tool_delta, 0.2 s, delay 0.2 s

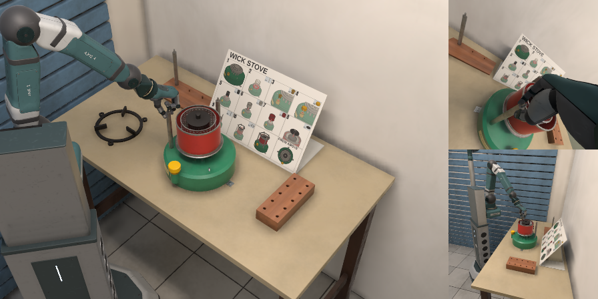R -185 1193 1388, 3 100 1, 86 -3 51, 2, tips 12 35 124, 17 59 125, 7 44 70. Base. Camera 1427, 0 70 71, 100 0 0

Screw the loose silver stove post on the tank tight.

R500500500500500500507t504496499i498505500m500500499 B500500500
